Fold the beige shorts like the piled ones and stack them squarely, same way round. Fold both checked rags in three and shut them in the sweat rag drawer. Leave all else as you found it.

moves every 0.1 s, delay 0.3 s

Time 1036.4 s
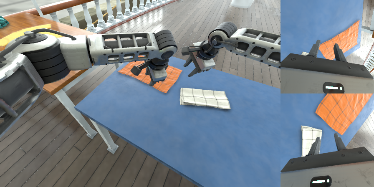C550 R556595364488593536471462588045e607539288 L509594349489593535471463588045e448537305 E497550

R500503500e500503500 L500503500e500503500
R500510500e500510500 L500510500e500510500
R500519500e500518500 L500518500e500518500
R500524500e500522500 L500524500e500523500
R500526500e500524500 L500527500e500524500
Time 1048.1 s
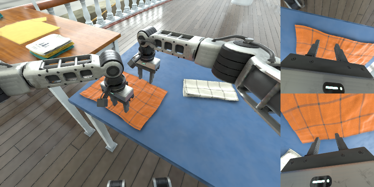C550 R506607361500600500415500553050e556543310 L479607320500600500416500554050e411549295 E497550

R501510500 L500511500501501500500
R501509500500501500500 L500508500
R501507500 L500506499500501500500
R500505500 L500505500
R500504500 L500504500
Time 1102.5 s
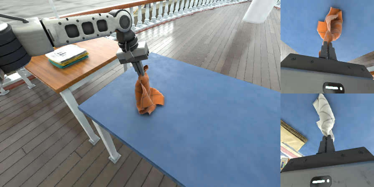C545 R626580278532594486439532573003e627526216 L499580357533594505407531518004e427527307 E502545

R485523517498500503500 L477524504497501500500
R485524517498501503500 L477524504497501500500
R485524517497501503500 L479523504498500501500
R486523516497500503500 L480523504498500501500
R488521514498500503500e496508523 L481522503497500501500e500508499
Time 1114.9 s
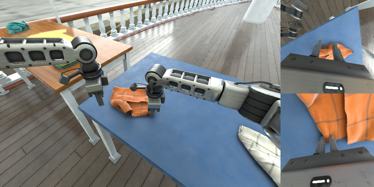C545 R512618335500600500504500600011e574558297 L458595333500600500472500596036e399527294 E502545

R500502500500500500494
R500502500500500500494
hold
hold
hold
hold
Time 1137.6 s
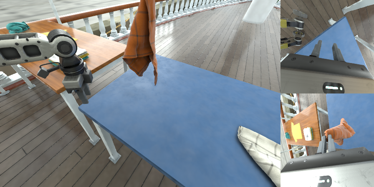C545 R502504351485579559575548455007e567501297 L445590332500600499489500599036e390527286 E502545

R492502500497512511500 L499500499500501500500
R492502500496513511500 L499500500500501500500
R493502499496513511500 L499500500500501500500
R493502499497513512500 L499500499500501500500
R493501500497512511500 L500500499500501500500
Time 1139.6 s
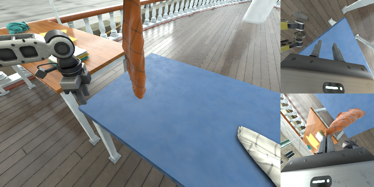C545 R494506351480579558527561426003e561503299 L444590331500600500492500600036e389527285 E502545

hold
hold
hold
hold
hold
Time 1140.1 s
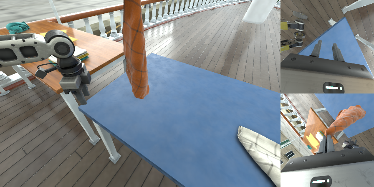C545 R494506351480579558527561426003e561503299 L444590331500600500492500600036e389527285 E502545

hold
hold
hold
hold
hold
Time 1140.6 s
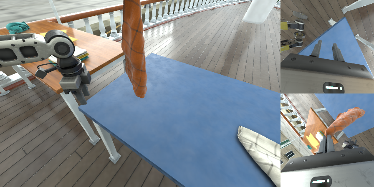C545 R494506351480579558527561426003e561503299 L444590331500600500492500600036e389527285 E502545

hold
hold
hold
hold
hold
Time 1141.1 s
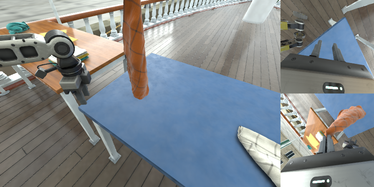C545 R494506351480579558527561426003e561503299 L444590331500600500492500600036e389527285 E502545

hold
hold
hold
hold
hold
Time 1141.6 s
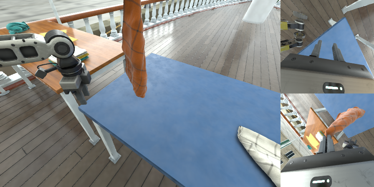C545 R494506351480579558527561426003e561503299 L444590331500600500492500600036e389527285 E502545

hold
hold
hold
hold
hold
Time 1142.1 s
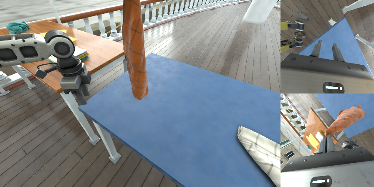C545 R494506351480579558527561426003e561503299 L444590331500600500492500600036e389527285 E502545

hold
hold
hold
hold
hold
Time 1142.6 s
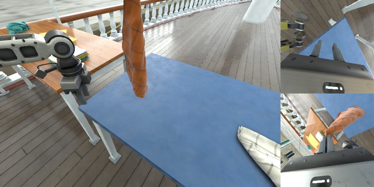C545 R494506351480579558527561426003e561503299 L444590331500600500492500600036e389527285 E502545

hold
hold
hold
R504508500498500501500
R508516500497500501500
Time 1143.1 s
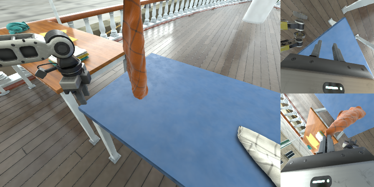C545 R494506351480579558527561426003e561503299 L444590331500600500492500600036e389527285 E502545

R510520501496500501500
R510521501496500500500
R510521501496499500500
R512521501496499500500
R513522501497499500500
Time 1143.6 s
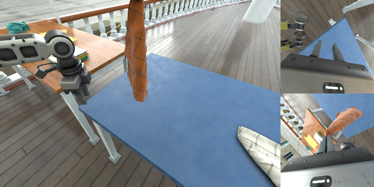C545 R497513351479581554526558423003e565507300 L444590331500600500492500600036e389527285 E502545

R513523501496499500500
R514523501496499500500
R516523501496498500500
R517525501495498500500
R518525502495498500500
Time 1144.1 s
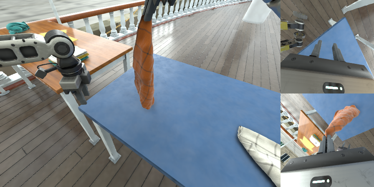C545 R504525352478585548528553420003e572515301 L444590331500600500492500600036e389527285 E502545

R519526502495498500500
R520526502495497500500
R521527502495497500500
R522527503496498500500
R522527503496498500500
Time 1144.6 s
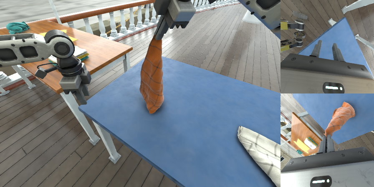C545 R514539352476589539531545416003e581524300 L444590331500600500492500600036e389527285 E502545

R521527502495497500500
R521527502495497500500
R521527502496497500500
R521527502497496500500
R520527502498494500500
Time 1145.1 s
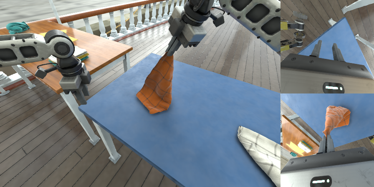C545 R526554354474592530535538415003e590533296 L444590331500600500492500600036e389527285 E502545

R521528502498492500500
R521529502498492500500
R521529503499492500500
R522528502499492500500
R521528502498493500500
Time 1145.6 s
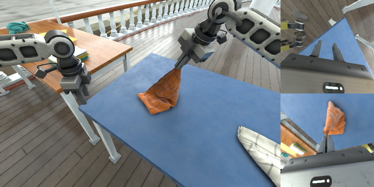C545 R537570355471593522545534417003e597541291 L444590331500600500492500600036e389527285 E502545

R521527502498493499500
R520526502499492499500
R519525502499492500500
R517523502498492500500
R516520502499492500500
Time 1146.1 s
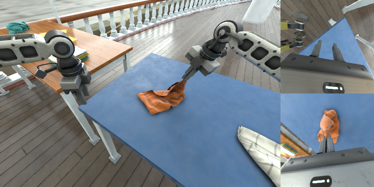C545 R549585356468594515557531424003e601547286 L444590331500600500492500600036e389527285 E502545

R514519501500492500500
R513518501501492500500
R512516501501492500500
R512515501501492499500
R511514501501492499500
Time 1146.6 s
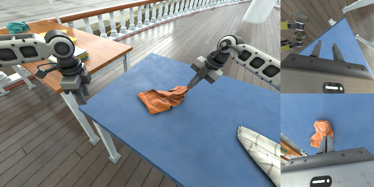C545 R558597357466594508568531433003e602551285 L444590331500600500492500600036e389527285 E502545

R510513501501492500500
R509512501501492500500
R508510500501492500500
R505506500
hold
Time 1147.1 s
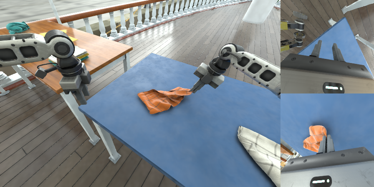C545 R564605358465594505577531445003e601553285 L444590331500600500492500600036e389527285 E502545

hold
R500500500 L514501509500499499500e510496510
L527502518500498499500
L532503521500498499500
L531504519501497498503
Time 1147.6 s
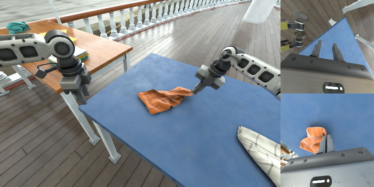C545 R566607358465594503580532450003e600554285 L445590331500600500492500600036e389527285 E502545

L530504518501497498500
L529504518501497499500
L529505517501497499500
L529506517501498498500
L528506516501498498500e526502512
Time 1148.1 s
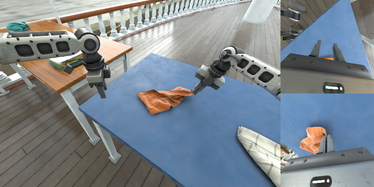C545 R566608358465594504580532450003e600554285 L462592342503600500487500599039e403528297 E502545

L527506515500497499500
L526507514500497499500
L526508514501498498500
L525508513501499498500
L525509513501499499500
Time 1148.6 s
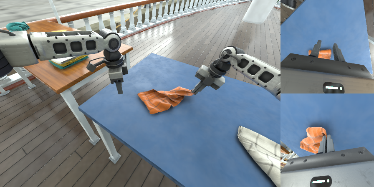C545 R566607358465594504580532450003e600554285 L478595351505600501482500598039e418529305 E502545

L524511512501498499500
L524511512500498498500
L524512511500498498500
L523513510501498499500
L522514509501498499500
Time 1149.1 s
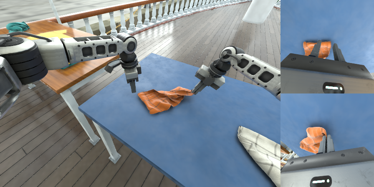C545 R566607358465594504580532450003e600553285 L491600358507600502478500598039e433534308 E502545

L520512509
L513508505501499499500
hold
hold
hold
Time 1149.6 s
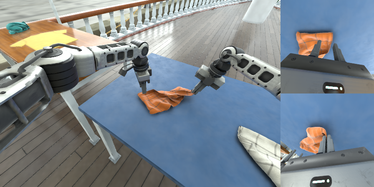C545 R566607358465594504580532450003e600553285 L503607363510600502476500597039e450540308 E502545

L499509502
L498517503
L499519502499500500500
L499516502
L500514501
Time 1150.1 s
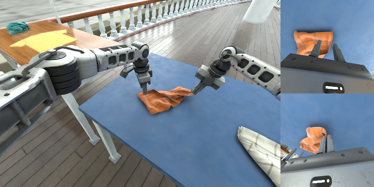C545 R566607358465594504580532450003e600553285 L503610363510599503475500597039e452542308 E502545

L499511501
L500508501
L500506500
L500504500
L500503500
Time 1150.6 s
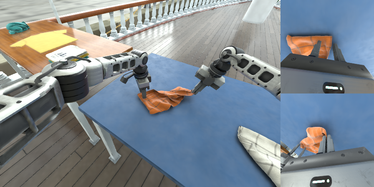C545 R566607358465594503580532450003e600554285 L503618364510599502475500597039e456547306 E502545

hold
hold
L500502500500500500496
hold
L500502500500500500494
hold
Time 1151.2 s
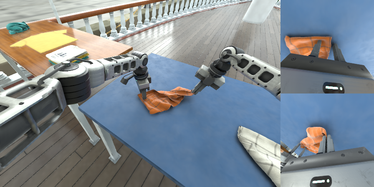C545 R566607358465594504580532450003e600554285 L503619364510599502475500597039e457548306 E502545

hold
hold
L500502501501500500493
hold
L499502501500500500500
hold
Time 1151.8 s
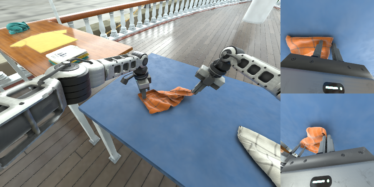C545 R566607358465594504580532450003e600554285 L503619364510599502475501597030e457548306 E502545

L500502500500500500496
hold
hold
hold
L499502500500500500496
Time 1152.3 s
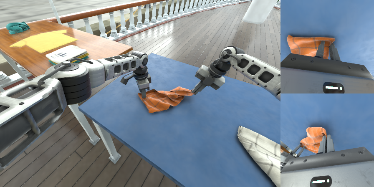C545 R566607358465594504580532450003e600554285 L503619364510599502475501597019e457548306 E502545

hold
hold
hold
L499502500500500500496
hold
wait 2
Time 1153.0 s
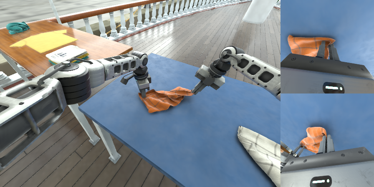C545 R566607358465594504580532450003e600554285 L503619364510599502475501597015e457548306 E502545

L499502501501500500494
L499502501501500500494
hold
hold
hold
hold
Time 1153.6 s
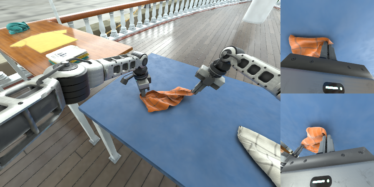C545 R566607358465594504580532450003e600554285 L503619364511599503475500597002e456548306 E502545

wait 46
R499496500500501499500 L499496500e499494503
R498491499501502499500 L499489500
R498488498501503499500 L499484500
R498487497501504499500 L498482499
R497486496501505499500 L496480499501502500500
R495484495501507499500 L496478498503505500500
R494482493501507499500 L494476497504506500500
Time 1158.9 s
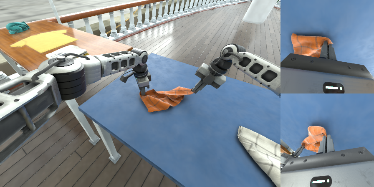C545 R565604357467594505579531448003e602552284 L503615364511599503475500597002e454544307 E502545

R492481492501507499500 L492475497503505500500
R491481490501508498500 L490474497503505500500
R490480489501508498500 L489473496504505500500e478480501
R490478488502507499500 L487473494504505501500
R489477487502507499500 L487472494503506501500
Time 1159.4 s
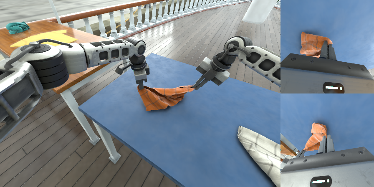C545 R562595354470595511573531439003e606550281 L500602363511599507483495598002e443537309 E502545

R489478487501507498500 L487472494503506500500
R488478487501507498500 L486472494503505500500
R489478488501508499500 L486473495503505500500
R490478488501508499500 L488474495504506500500
R489478488502507499500 L488475494504505501500
